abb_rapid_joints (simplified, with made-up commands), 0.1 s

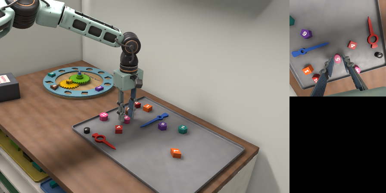R joints -16 72 -57 69 59 68 58, 640 -133 40, 0 0 -100, -99 17 0, 35. Torso joints 320. Base. Camera -129 -754 639, 72 51 -46, 61 -79 8
MoveAbsJ [-15.9,71.6,-57.5,69.1,59.3,68.5,57.9], v10, fine, tool0;
g_MoveTo 34.7;
Set_torso [319.6];
Set_base [0.0,0.0,0.0];

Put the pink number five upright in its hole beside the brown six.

MoveAbsJ [-15.8,71.9,-57.2,68.9,59.4,68.2,58.0], v40, fine, tool0;
Set_base [-0.1,0.2,0.0];
